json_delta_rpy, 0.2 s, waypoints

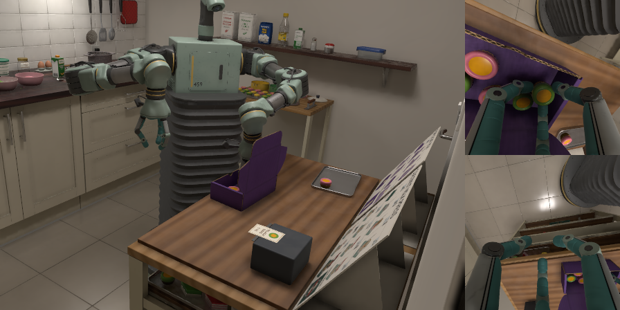R 459 -272 991, 0 0 -100, 0 100 0, 42, tips 0 -29 147, 25 14 147, -25 15 147. L 523 53 884, -21 18 -96, -98 -1 21, 35, tips 0 26 146, 22 -12 146, -22 -12 146. Base. Camera 1695 -468 1454, -87 33 -37, 32 94 8

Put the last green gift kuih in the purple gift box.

{"right": {"position": {"x": -0.2, "y": -0.1, "z": 0.0}, "thumb": {"thumb_x": 0.0, "thumb_y": 0.3, "thumb_z": 0.2}, "index": {"index_x": -0.4, "index_y": 0.0, "index_z": -0.1}, "middle": {"middle_x": 0.4, "middle_y": -0.4, "middle_z": 0.0}}, "left": {"position": {"x": 0.3, "y": -0.3, "z": -25.5}, "rotation": {"roll": 0.0, "pitch": -0.2, "yaw": 0.0}, "grip": 0.15, "thumb": {"thumb_x": 0.0, "thumb_y": -4.0, "thumb_z": -1.3}, "index": {"index_x": -5.1, "index_y": 3.0, "index_z": -2.0}, "middle": {"middle_x": 5.1, "middle_y": 3.0, "middle_z": -2.0}}, "base": {"forward": 0.0, "left": -0.3, "turn_left": 0.0}}
